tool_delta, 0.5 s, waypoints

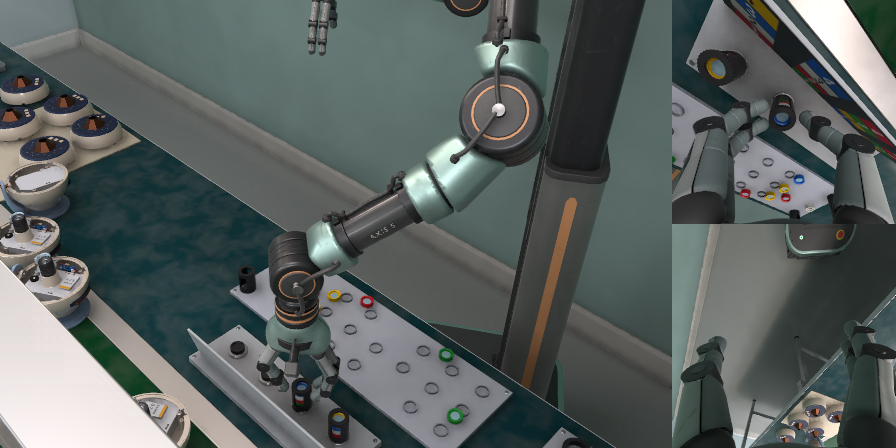R -20 627 1512, 0 100 0, -23 0 -97, 126, tips 0 -75 146, 12 74 147, -12 74 147. L -49 837 700, 0 100 1, -99 0 12, 33, tips 0 26 145, 12 -25 147, -12 -25 147. Base. Camera 893, 0 61 79, 100 -1 0

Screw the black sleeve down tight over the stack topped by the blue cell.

R500499500 L498500500500500560475t500486497i500513497m500512497 B500500500
